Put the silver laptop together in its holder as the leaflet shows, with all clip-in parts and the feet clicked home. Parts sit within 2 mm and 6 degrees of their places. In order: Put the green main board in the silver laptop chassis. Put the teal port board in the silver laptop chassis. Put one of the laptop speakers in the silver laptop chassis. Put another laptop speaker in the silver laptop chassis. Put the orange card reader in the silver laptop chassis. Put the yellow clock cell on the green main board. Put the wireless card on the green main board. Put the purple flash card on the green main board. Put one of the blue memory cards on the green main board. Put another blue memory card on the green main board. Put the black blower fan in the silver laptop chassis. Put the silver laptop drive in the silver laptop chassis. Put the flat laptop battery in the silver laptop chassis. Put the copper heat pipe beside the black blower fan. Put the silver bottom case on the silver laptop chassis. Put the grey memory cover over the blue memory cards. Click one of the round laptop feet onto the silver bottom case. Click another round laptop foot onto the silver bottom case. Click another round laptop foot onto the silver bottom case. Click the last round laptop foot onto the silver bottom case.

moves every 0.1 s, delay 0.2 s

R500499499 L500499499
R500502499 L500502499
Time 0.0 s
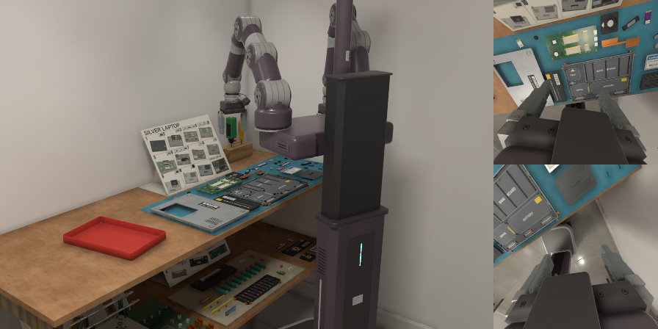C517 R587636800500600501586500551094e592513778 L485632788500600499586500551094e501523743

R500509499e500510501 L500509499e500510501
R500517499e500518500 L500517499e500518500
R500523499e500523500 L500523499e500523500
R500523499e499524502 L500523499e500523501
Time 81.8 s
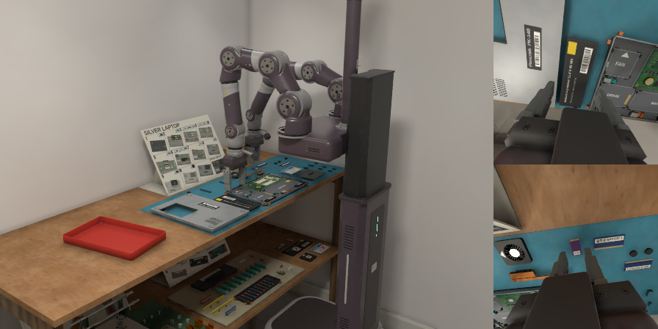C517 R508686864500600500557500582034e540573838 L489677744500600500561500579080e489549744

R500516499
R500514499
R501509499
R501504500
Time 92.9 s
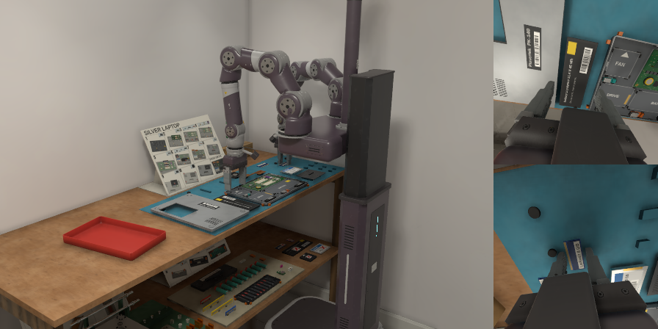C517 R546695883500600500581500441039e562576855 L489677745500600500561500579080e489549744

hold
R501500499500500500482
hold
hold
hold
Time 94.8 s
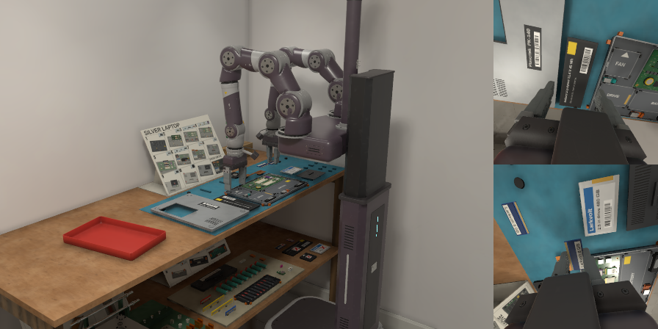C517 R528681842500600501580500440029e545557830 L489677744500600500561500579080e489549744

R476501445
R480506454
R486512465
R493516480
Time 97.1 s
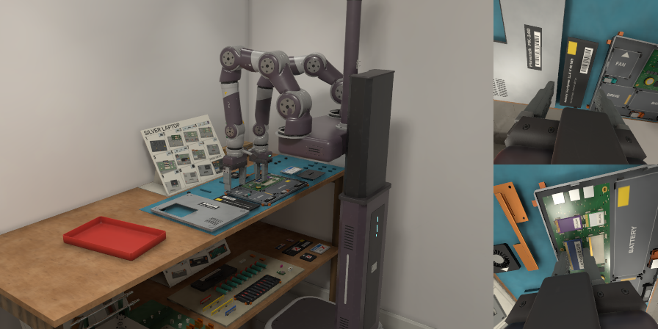C517 R514690809500600500579500439029e530566805 L489677744500600500561499579080e489549744

R502504500
R502505500
R502507501
R502508501
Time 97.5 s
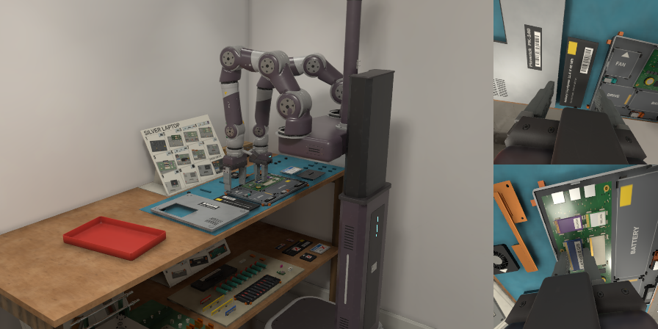C517 R514692809500600500579500439029e530567805 L489677744500600501561499579080e489549744

R503510501
hold
hold
R503505501
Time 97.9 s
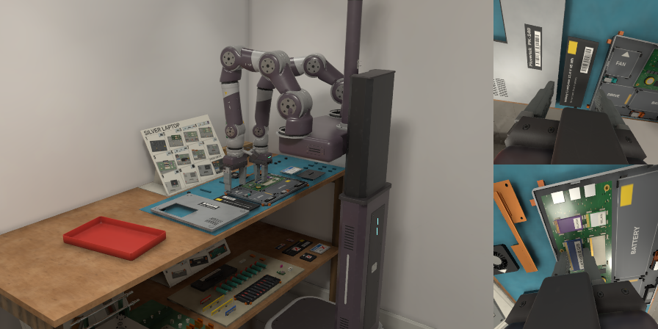C517 R514692809500600500579500439029e530567806 L489677744500600501561499579080e489550744

R503501501500500500510
R503500501500500500506
R502498501
R503490500
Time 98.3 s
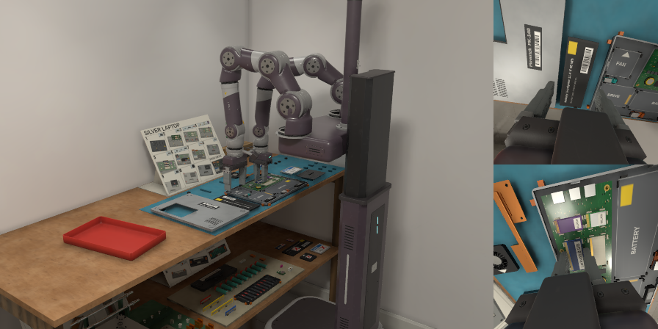C517 R514692809500600500579500439038e530567806 L488677744500600501561499579080e489550744

R502480503
R503473518
R504475535500500500507
R504484550
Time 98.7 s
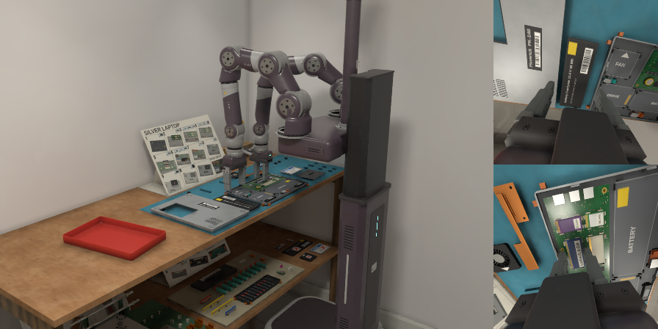C517 R514688810500600500579500439035e531563806 L488677744500600500561499579080e489549744

R504494558
R504499561
R505500562
R505499562
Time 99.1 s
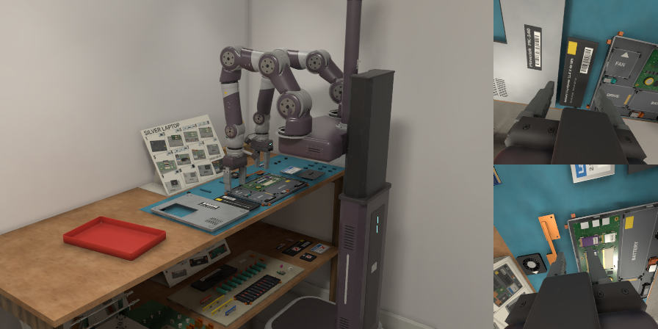C517 R516681828500600499579500439042e537559818 L489677744500600501561499579080e489549744

R505500562
R505500561
R505501560
R505503555
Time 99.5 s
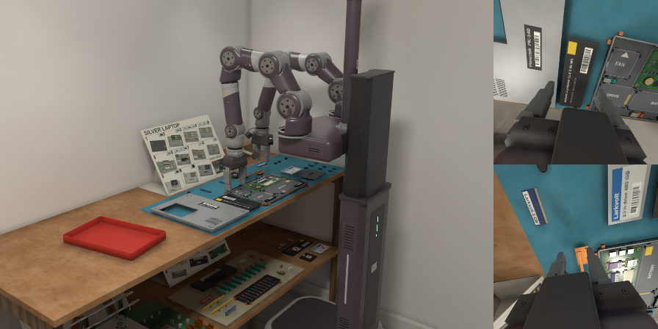C517 R517681854500600499579499439042e543563834 L489677744500600501561499579080e489549744

R504506546
R502510528
R501512511
R500508502
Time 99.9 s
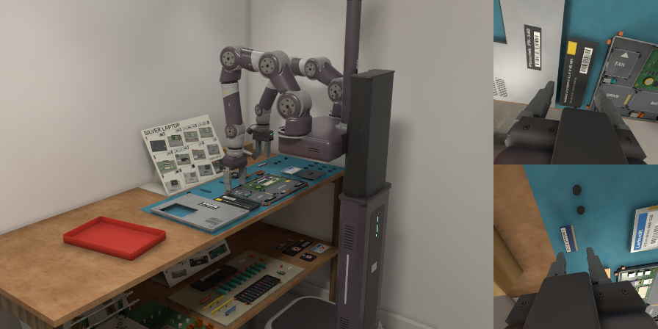C517 R519683876500600499579499439042e548571845 L489677745500600500561500579080e489549744

hold
R500500499
hold
hold
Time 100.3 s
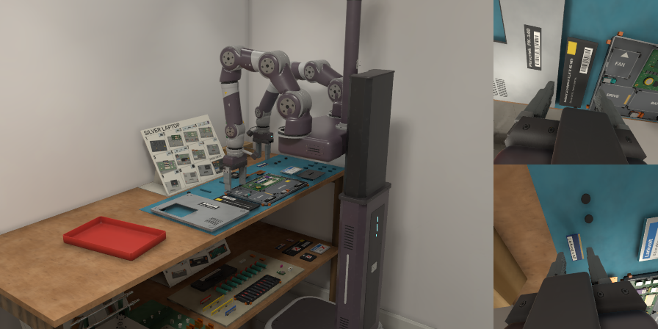C517 R519686879500600500579500439042e548575846 L489677744500600500561500579080e489549744

hold
R500499499
hold
hold
R500499499
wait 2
R501505499
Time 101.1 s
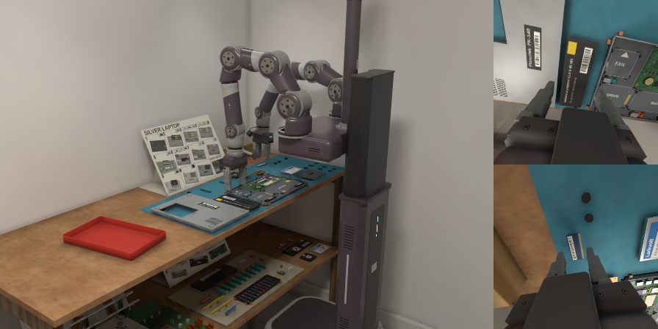C517 R519686879500600500579500439042e548575846 L489677744500600500561500579080e489549744

R501511499
R500515499
R500516499
R500514499
